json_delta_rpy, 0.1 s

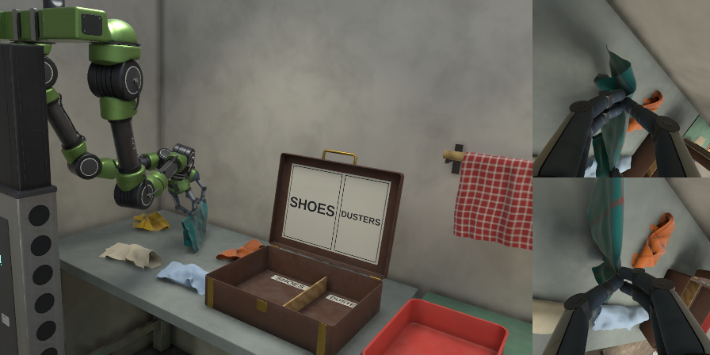R 504 -119 955, 23 -37 -90, 48 -77 43, 0, tips 0 -5 145, 12 4 146, -12 4 146. L 658 -21 955, 23 -37 -90, 48 -76 43, 0, tips 0 8 145, 12 -3 147, -12 -5 146. Base. Camera -783 -1378 1532, 80 56 -23, 58 -81 5

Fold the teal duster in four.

{"right": {"position": {"x": 6.3, "y": -7.9, "z": -0.3}, "rotation": {"roll": -0.6, "pitch": -0.3, "yaw": 1.6}}, "left": {"position": {"x": 2.8, "y": -2.9, "z": -0.5}, "rotation": {"roll": -0.6, "pitch": -0.3, "yaw": 1.7}}}
